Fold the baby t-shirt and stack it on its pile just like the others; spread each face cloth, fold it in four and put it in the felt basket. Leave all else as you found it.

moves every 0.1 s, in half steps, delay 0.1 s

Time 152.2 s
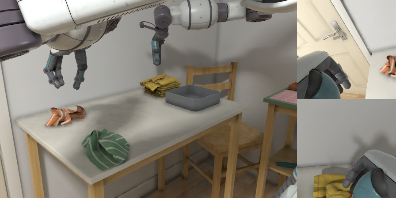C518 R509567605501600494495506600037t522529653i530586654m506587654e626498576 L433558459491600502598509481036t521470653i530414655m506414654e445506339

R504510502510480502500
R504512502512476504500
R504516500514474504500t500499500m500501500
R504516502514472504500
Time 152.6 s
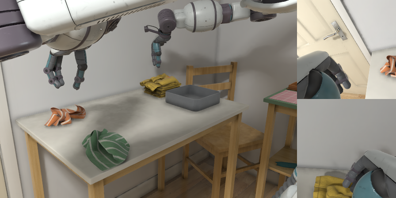C518 R510569606500600503478497598037t522529653i530587655m506587654e631499576 L433558459491600502598510481036t521470653i530414655m506414654e445506339

R504518502514470504500
R504518504514470506500
R506522504514470508500
R506520502512472508500e540498493
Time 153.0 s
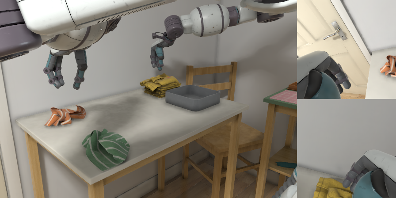C518 R510573607495599513458486590038t521529653i530587655m506587654e639500575 L433558459491600502598509481036t521470653i530414655m506414654e445506339

R506520502512472508500i500501500e538496493
R504520502510474510500e536498493
R508526502508476508500
R504520504508480508500
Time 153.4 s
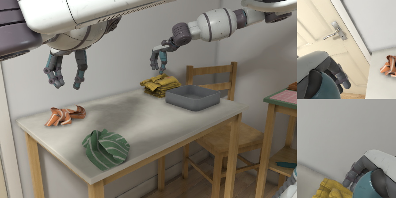C518 R511578607486597519442477578039t521529653i530588655m506588654e646499573 L433558459491600502598509480036t521470653i530414655m506414654e445506339

R504518504506484506500t500499500m500501500
R502520500504490504500
R502516500502494504500
R500518500
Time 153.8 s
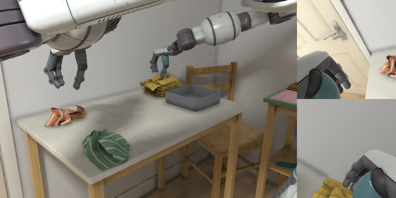C518 R511581607481596521437472572040t521528653i530588655m506588654e649501572 L433558459491600502598510481036t521470653i530414655m506414654e445506339

R500518502
R500518500
R500520500
R500522500
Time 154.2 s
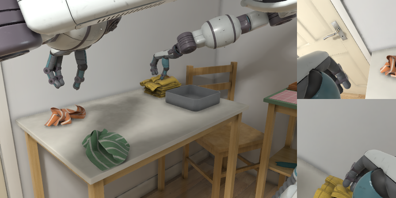C518 R511585608481596521437472572040t521528653i530588655m506588654e648502572 L433558459491600502598510481036t521470653i530414655m506414654e445506339

R500520500
R500518500
R500516500
R500516500
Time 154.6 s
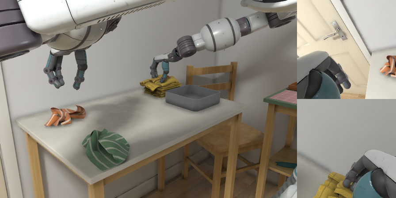C518 R511589608481596521437472572040t521528653i530588655m506588654e647504572 L433558459491600502598510481036t521470653i530414655m506414654e445506339

R500514500
R500512500
R500510500
hold
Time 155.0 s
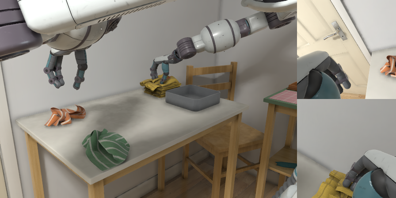C518 R511591607481596520437472572039t521529653i530588655m506588654e647505571 L433558459491600502598510481036t521470653i530414655m506414654e445505339

Rt501498500
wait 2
Rt501497500
Rt501497501
hold
Rt501497501
hold
Rt501495501i500501500m500501500
R498510502500498498500t502495501i500502500
R496510504498496496500i500501500
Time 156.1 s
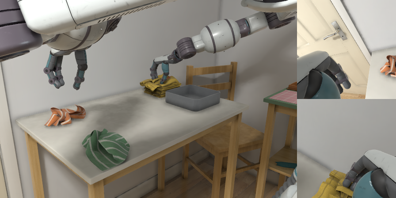C518 R511591608482596520436473572041t521528653i530589655m506589654e647505572 L433558459491600502598510481036t521470653i530414655m506414654e445506339

R496510504494494494500t502492501i500503500m500503500e488488506
R496510504494494494500t501494501i500501500m500501500
R494510506494496494500t501490500i500503500m500503500
R494510504494496494500t501493500i500501500m500501500
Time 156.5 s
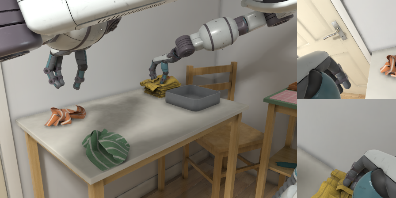C518 R510591608486598515432479571046t522525653i530591655m506591654e644502573 L433558459491600502598510481036t521470653i530414655m506414654e445506339

R496512502494494494500t501490500i500504500m500504500
R496510502496494494500t501492500i500501500m500501500
R496510502498496496500t501489500i500504500m500504500
R498510502498496498500t501491501i500501500m500501500
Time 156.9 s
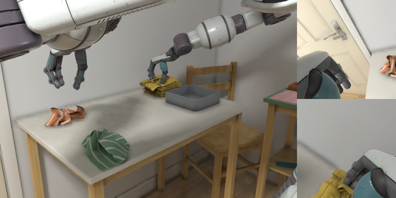C518 R509591609489599511429484569052t522521653i530594655m506594654e642501574 L433558459491600502598510481036t521470653i530414655m506414654e445506339

R498508502t501488501i500504500m500504500
R498508502498498498500t501490501i500501500m500502500
R498508500500496498500t501488500i500504500m500504500
R498508500500496500500t500490500i500501500m500501500
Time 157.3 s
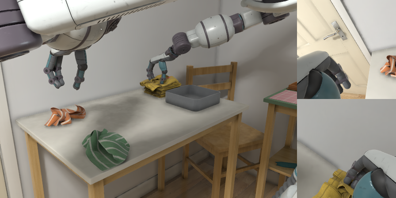C518 R509591609490599510427486567060t522517653i530597655m506597654e641500574 L433558459491600502598510481036t521470653i530414655m506414654e445506339

R500508500500498500500t500489500i500504500m500504500
R500508502498498500500t500491500i500502500m500502500
R498508502498496498500t500490500i500504500m500504500
Ri500502500m500502500
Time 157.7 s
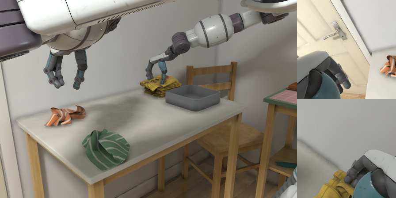C518 R508591610491599508426488566068t522512653i530600655m506600654e640500574 L433558459491600502598510481036t521470653i530414655m506414654e445506339

R498508502t500490499i500504500m500504500
R498508502500498500500
Rt500492499i500503500m500503500
R498508500500496500500t500493500i500503500m500503500
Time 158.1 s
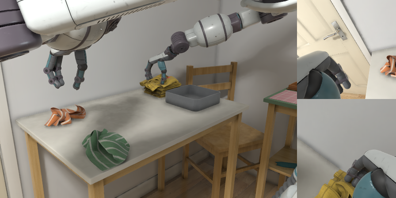C518 R507592610492599508425489565078t522506653i530604655m506604654e639500574 L433558459491600502598510481036t521470653i530414655m506414654e445506339

R498506500m500503500
R498506502500498500500t499494500i500503500m500503500
R498508502500498500500i500503500m500503500
R498506502i500503500m500503500
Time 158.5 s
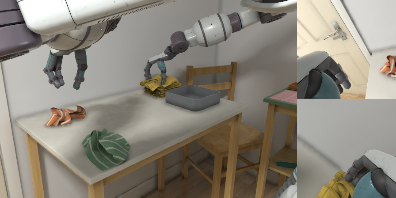C518 R507592610492599507424489564084t522503653i530607655m505607654e638499575 L433558459491600502598510481036t521470653i530414655m506414654e445506339

R500506502500498500500m500503500
R500506502i500503500m500503500
R498506502500498500500
R498506502m500502500
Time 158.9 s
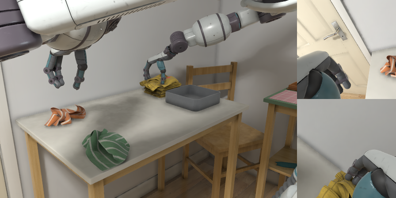C518 R506592611492600506423490563089t522501653i530611655m505611654e637499575 L433558459491600502598510481036t521470653i530414655m506414654e445506339

R498506502500498500500t499497500i500502500m500502500
R498506502500498500500t499498500i500502500
Rt499499500
R500504502502498500500t500501500
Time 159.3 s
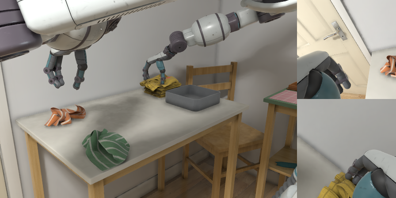C518 R505592611493600505422491562093t521499653i530613655m505612654e637499575 L433558459491600502598510481036t521470653i530414655m506414654e445506339

hold
Rt500502501
hold
Rt499503501
R502506502500500500500t499500500
Rt500505500i500497500m500498500
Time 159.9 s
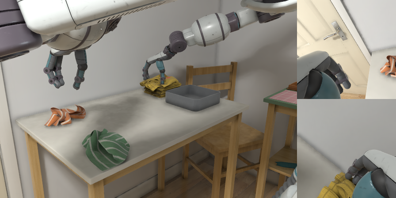C518 R505592611493600506422491562092t522500654i530613655m505613654e636499575 L433558459491600502598510481036t521470653i530414655m506414654e445506339

R502508502498502498500t500510501i500494501m501496500
R502508500496502496500t500515501i500491501m501495500
R502508500496500496500t500512501i500494500
R502510500496500496500t500506500i500498500
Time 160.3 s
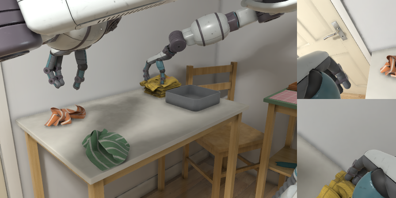C518 R506592611496600503422495563080t522507654i530606656m506608654e635498575 L433558459491600502598510481036t521470653i530414655m506414654e445506339

R502510500498502496500t500502499i500501499m500498500e492494502
Rt500501499
R502506502500500500500
Ri500499500m500497500
